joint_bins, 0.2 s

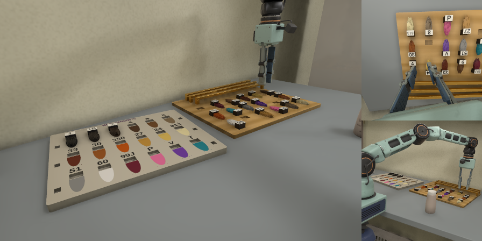R joints 18 63 -35 43 30 83 132, 604 -341 80, -4 0 -100, -11 99 1, 36. Torso joints 352. Base. Camera 156 405 275, 73 -56 -40, -62 -78 -4

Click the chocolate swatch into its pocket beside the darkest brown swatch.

137 137 125 116 132 132 155 67 128 128 128 128
